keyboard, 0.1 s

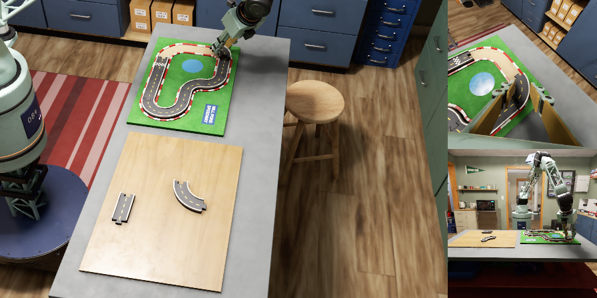R 61 1199 1616, -31 86 41, 80 0 60, 44. Camera 1262, 4 74 67, 100 -5 0

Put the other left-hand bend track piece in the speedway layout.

> f1 x9
